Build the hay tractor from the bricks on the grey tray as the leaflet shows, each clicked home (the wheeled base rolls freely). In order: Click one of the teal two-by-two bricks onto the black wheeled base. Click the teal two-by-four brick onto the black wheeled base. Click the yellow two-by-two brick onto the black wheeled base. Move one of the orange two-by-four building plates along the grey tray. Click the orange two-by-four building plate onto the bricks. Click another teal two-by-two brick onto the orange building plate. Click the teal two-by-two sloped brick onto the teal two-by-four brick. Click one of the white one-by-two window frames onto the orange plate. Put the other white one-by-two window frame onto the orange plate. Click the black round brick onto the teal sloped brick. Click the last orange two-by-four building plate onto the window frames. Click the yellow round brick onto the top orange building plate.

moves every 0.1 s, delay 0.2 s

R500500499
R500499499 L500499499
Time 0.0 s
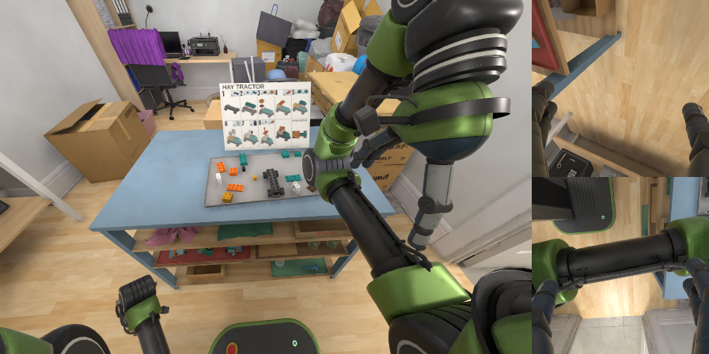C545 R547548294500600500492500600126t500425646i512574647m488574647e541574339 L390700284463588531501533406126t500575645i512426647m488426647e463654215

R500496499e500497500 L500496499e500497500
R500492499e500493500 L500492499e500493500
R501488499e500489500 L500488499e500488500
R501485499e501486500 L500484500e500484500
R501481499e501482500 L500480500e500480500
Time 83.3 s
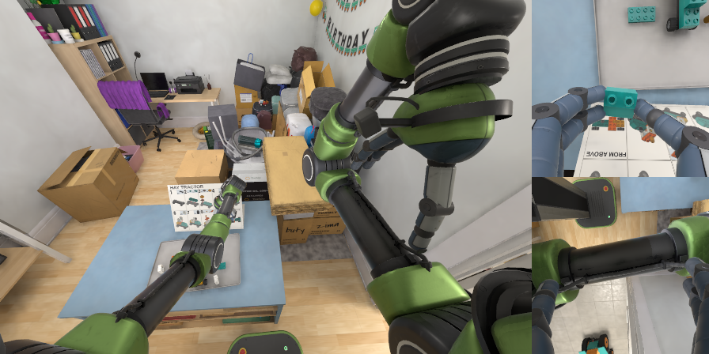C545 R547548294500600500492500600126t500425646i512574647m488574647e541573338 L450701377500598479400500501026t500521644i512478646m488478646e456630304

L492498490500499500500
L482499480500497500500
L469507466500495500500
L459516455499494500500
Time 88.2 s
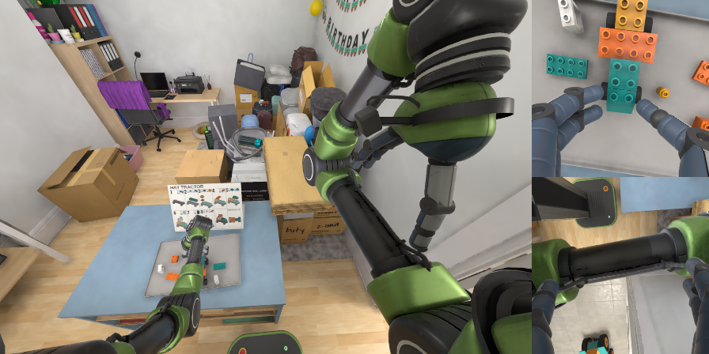C545 R547548294500600500492500600126t500425646i512574647m488574647e541573338 L417727340507598481402503480034t500526644i512474646m488474646e442652270

L554499449512486505500t500497501
L548510454510488505500t500497500i500503500m500504500
L538517464508490504500t500495498i500504499
L523521478t500498500i500502500
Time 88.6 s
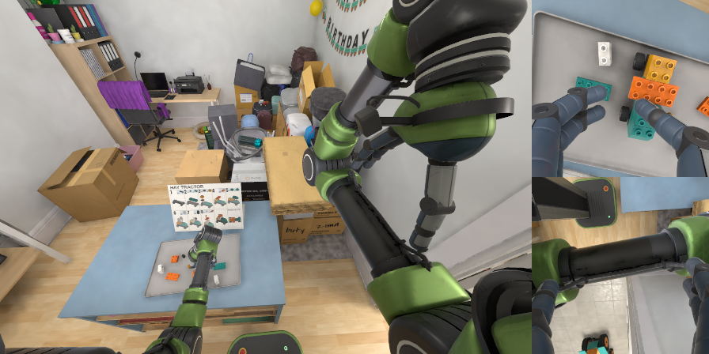C545 R547548294500600500492500600126t500425646i512574647m488574647e541573338 L432724327503600494405501468028t500523645i512478646m488478646e446657252

L512520489t500494498i500504499m500503499
L504514496t500502501i500499501m500499501
Lt500502501i500499501m500500501
hold
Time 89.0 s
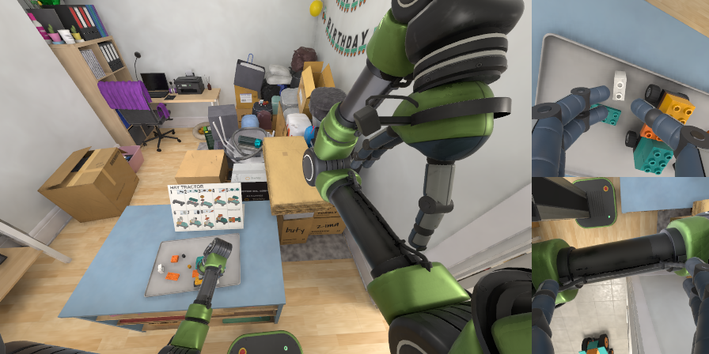C545 R547548294500600500492500600126t500425646i512574647m488574647e541574338 L440731320500600500408500462020t500518644i512482646m488481646e447658242

hold
hold
L500500499
L500505499
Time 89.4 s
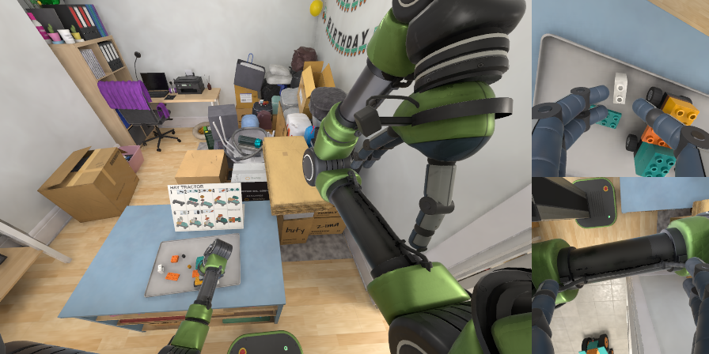C545 R547548294500600500492500600126t500425646i512574647m488574647e541574338 L440731320500600500408500462024t500521646i512480647m488480647e447658242

L501514499501499500500
L501520499
L500521499
L500517499t500495500i500506500m500506500
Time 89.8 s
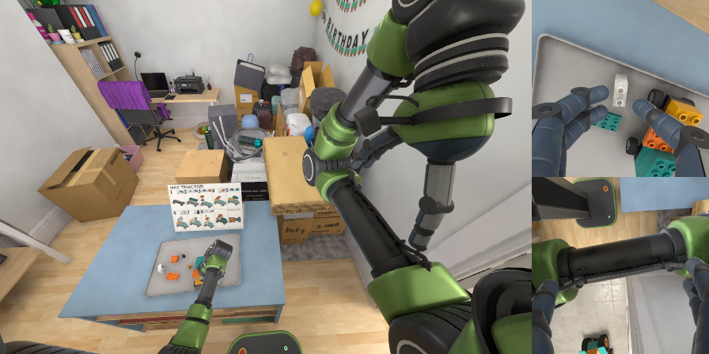C545 R547548294500600500492500600126t500425646i512574647m488574647e541574338 L440734320500600500408500461024t500521646i512480647m488480647e447658243

L500511499
L500506499t500495500i500506500m500506500
L500502499t500495500i500506500m500506500
Lt500495500
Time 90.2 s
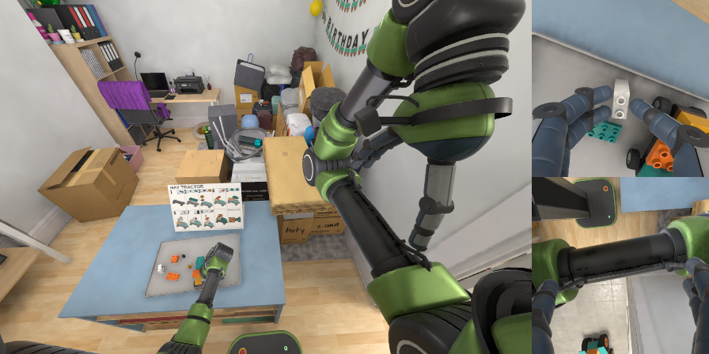C545 R547548294500600500492500600126t500425646i512574647m488574647e541574338 L440740320500600500408500461015t500517646i512485647m488485647e447658244

Lt500493497i500506497m500506497
Lt500486493i500512494m500512494
Lt500481490i500515493m500515493
Lm500515493
Lt500481491i500515493m500516493
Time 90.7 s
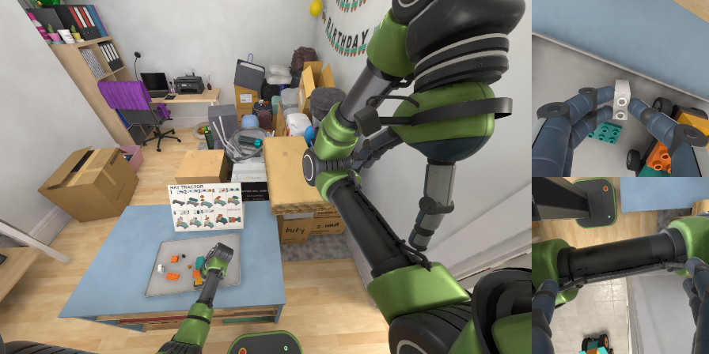C545 R547548294500600500492500600126t500425646i512574647m488574647e541574338 L440740320500600500408500461011t500515645i512487647m488487647e447658244

L500492499i500516493
L500480499
L496463499500501500500
L490448500500503500500
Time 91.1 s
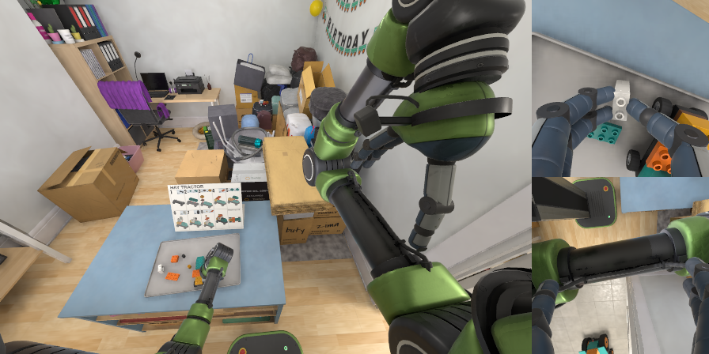C545 R547548294500600500492500600126t500425646i512574647m488574647e541574338 L440739320500600500408500461010t500514644i512487646m488487646e447658243

L474446503500507499500
L454456506500512499500
L441472507500515499500
L440487507501515499500
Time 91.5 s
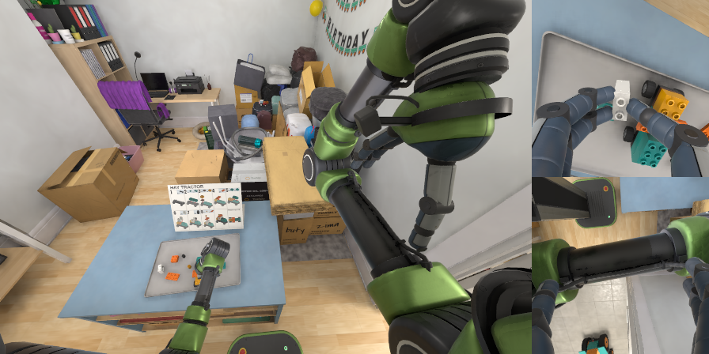C545 R547548294500600500492500600126t500425646i512574647m488574647e541574338 L437725320500600501407501464010t500514644i512487646m488487646e446659240

L450497506501512499500
L465504504501508500500
L479506502500505500500
hold
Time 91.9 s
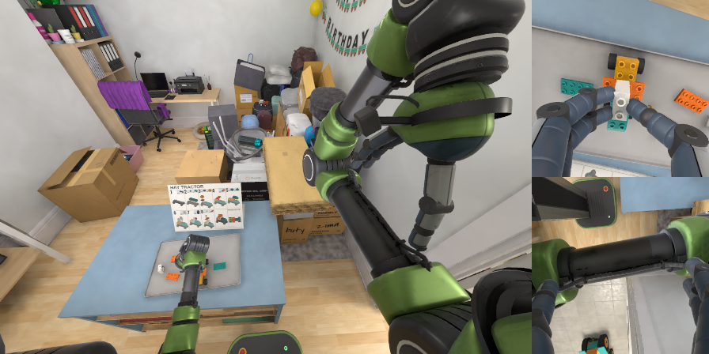C545 R547548294500600500492500600126t500425646i512574647m488574647e541574338 L419719323503600501402503479010t500514644i512487646m488487646e446659240

hold
L499501500501501501500
hold
L500500499
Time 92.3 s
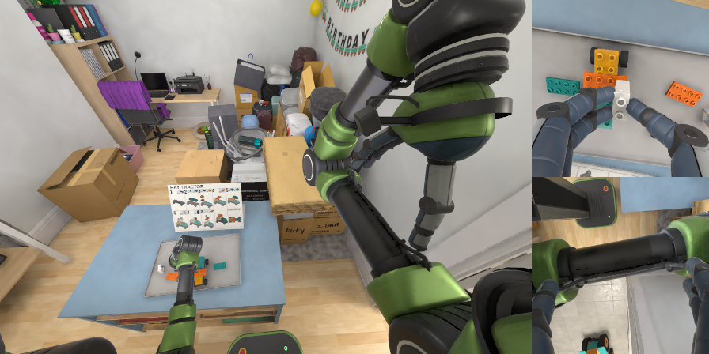C545 R547548294500600500492500600126t500425646i512574647m488574647e541574338 L414720323503600500402503483010t500514644i512487646m488487646e445659241

hold
hold
L500503498500500499500
L500506497501499498500
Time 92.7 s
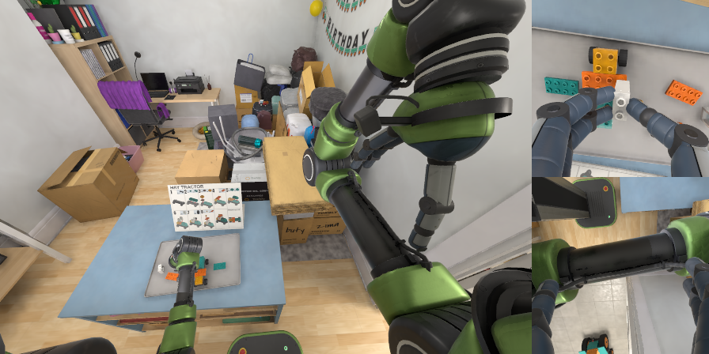C545 R547548294500600500492500600126t500425646i512574647m488574647e541574338 L413721324503600501401503484010t500514644i512487646m488487646e445659241

L500508498
L501508499501500498500
L501506500
L501504500
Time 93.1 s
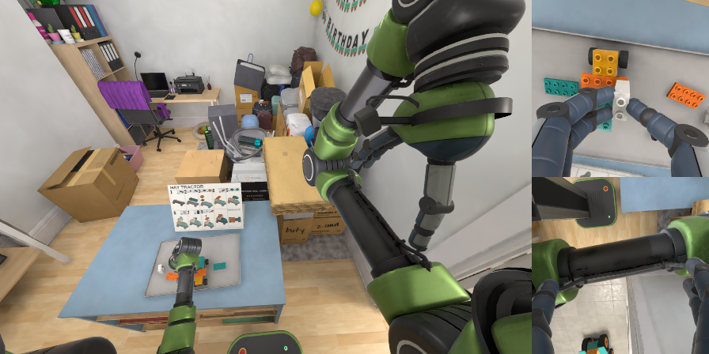C545 R547548294500600500492500600126t500425646i512574647m488574647e541574338 L413723323504600502402505483010t500514644i512487646m488487646e445659240

L501502500500500500500
L501501500
hold
L500501499
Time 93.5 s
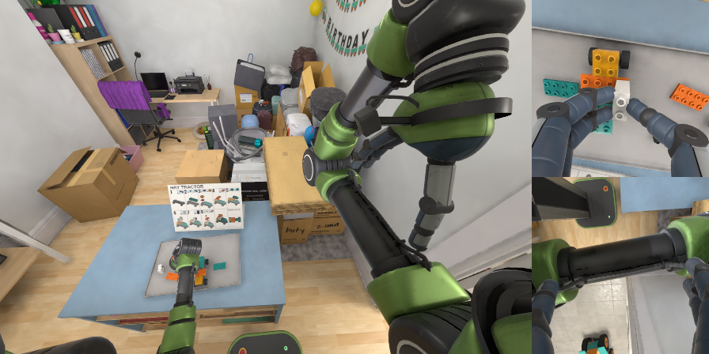C545 R547548294500600500492500600126t500425646i512574647m488574647e541574338 L414724324505600502402506483010t500514644i512487646m488487646e445659241

L500501499
L500502499
L500502499
L500503499
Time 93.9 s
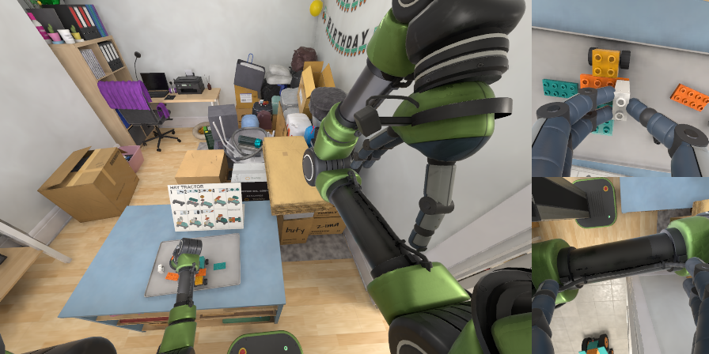C545 R547548294500600500492500600126t500425646i512574647m488574647e541574338 L414725324505600502402505483010t500514644i512487646m488487646e445659241

L500504499
L500506499t500483492
L500507498
L500506499
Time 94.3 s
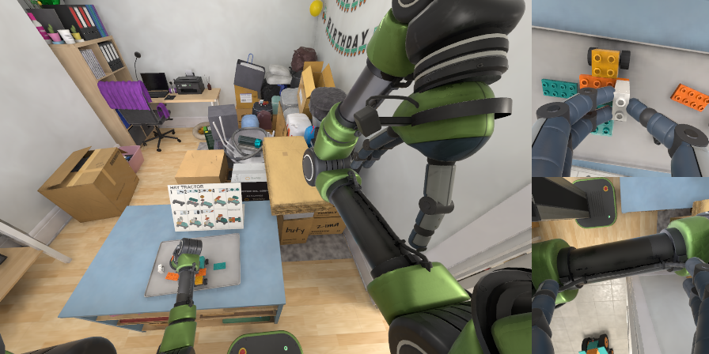C545 R547548294500600500492500600126t500425646i512574647m488574647e541574338 L413726324505600502402505483010t500514644i512487646m488487646e445659241

hold
hold
hold
L500502498t500491497i500508497m500508497
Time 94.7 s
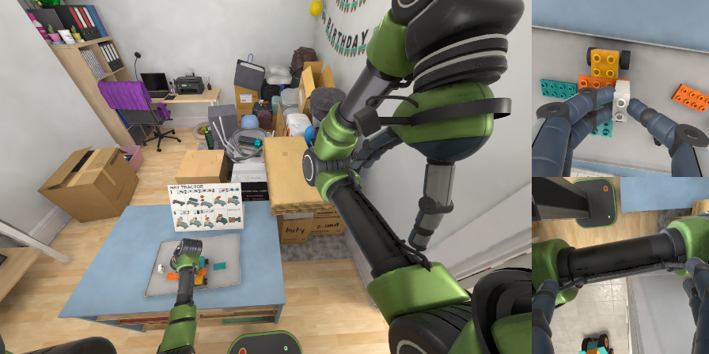C545 R547548294500600500492500600126t500425646i512574647m488574647e541574339 L413726324505600502402505483009t500514644i512487646m488487646e445659242

L501500498t500499500i500501500m500501500
L501499498t500501500i500499500m500499500
L500499498t500503500i500497500m500497500
L500497498i500497500m500497500
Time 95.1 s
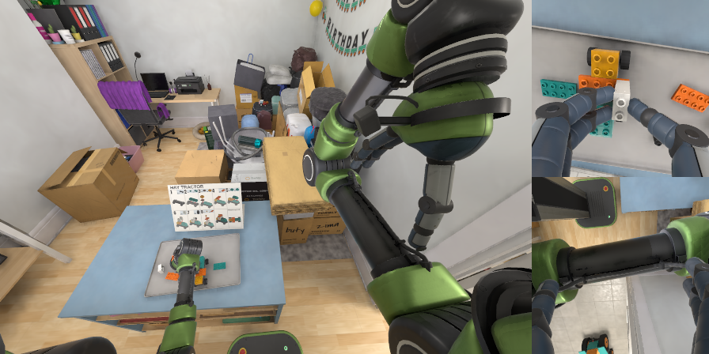C545 R547548294500600500492500600126t500425646i512574647m488574647e541574338 L413726324505600502402505483012t500515645i512486646m488486646e445658242

L500494498t500502500
L499483499t500501500i500497500m500497500
L494474500500499500500
L473476504500497501500t500501501
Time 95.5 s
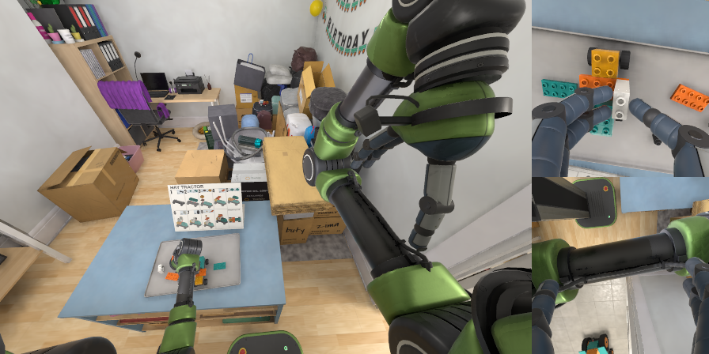C545 R547548294500600500492500600126t500425646i512574647m488574647e541574338 L414724323505600502402505483018t500518645i512483646m488483647e445659241

L450485509499494502500t500503501i500498500m500498500
L432499512499492502500
L424508513499491502500
L423516513499491503500
